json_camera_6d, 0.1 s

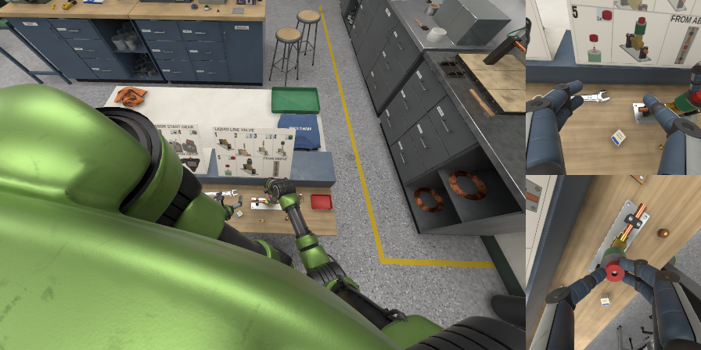R 44 108 937, -1 45 89, 57 73 -37, 18, tips 0 -18 144, 12 17 145, -12 18 146. L -164 110 881, 10 -46 88, 99 11 -6, 85, tips 0 52 146, 12 -50 147, -12 -50 147. Base. Head 29 63. Camera 1817, 0 -45 -89
{"right": {"position": [0.044, 0.108, 0.937], "rotation": [0.819, -0.510, 0.263, 0.573, 0.733, -0.365], "gripper": 0.018, "thumb": [0.000, -0.018, 0.144], "index": [0.012, 0.017, 0.145], "middle": [-0.012, 0.018, 0.146]}, "left": {"position": [-0.164, 0.110, 0.881], "rotation": [0.068, -0.880, -0.470, 0.992, 0.108, -0.060], "gripper": 0.085, "thumb": [0.000, 0.052, 0.146], "index": [0.012, -0.050, 0.147], "middle": [-0.012, -0.050, 0.147]}, "base": [0.000, 0.000, 0.000], "head": [0.497, 1.101]}

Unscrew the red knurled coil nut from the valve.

{"right": {"position": [0.044, 0.108, 0.937], "rotation": [0.818, -0.512, 0.262, 0.575, 0.733, -0.365], "gripper": 0.002, "thumb": [0.000, -0.002, 0.138], "index": [0.012, 0.006, 0.141], "middle": [-0.012, 0.004, 0.141]}, "left": {"position": [-0.164, 0.110, 0.881], "rotation": [0.067, -0.880, -0.470, 0.992, 0.108, -0.060], "gripper": 0.085, "thumb": [0.000, 0.052, 0.146], "index": [0.012, -0.051, 0.147], "middle": [-0.012, -0.051, 0.147]}, "base": [0.000, 0.000, 0.000], "head": [0.497, 1.101]}
